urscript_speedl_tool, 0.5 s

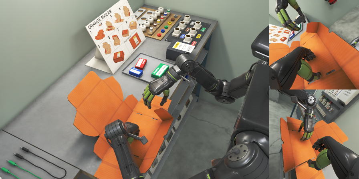R 90 860 851, -14 99 -6, -92 -15 -36, 46, tips 16 16 124, 21 77 125, 4 77 125, -12 77 122, -27 80 109. L -15 960 718, -1 100 1, -40 1 -92, 57, tips 15 -10 124, 21 -82 125, 4 -81 125, -12 -83 122, -28 -85 109. Base. Camera 1797, 0 67 74, 100 0 0

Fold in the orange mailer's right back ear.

speedl(in_tool([-0.102, 0.021, -0.016, -0.46, -0.04, -0.42]), a=5) # right
rq_move(111) # right
set_thumb([0.000, -0.006, 0.000]) # right
set_index([0.000, 0.006, 0.000]) # right
set_middle([0.000, 0.007, 0.000]) # right
set_ring([0.000, 0.006, 0.000]) # right
set_little([0.000, 0.006, 0.000]) # right
speedl(in_tool([0.000, 0.000, 0.000, 0.00, 0.00, 0.00]), a=5) # left
rq_move(111) # left
set_thumb([0.000, 0.000, 0.000]) # left
set_index([0.000, 0.000, 0.000]) # left
set_middle([0.000, 0.000, 0.000]) # left
set_ring([0.000, 0.000, 0.000]) # left
set_little([0.000, 0.000, 0.000]) # left
set_base([0.000, 0.000, 0.000])
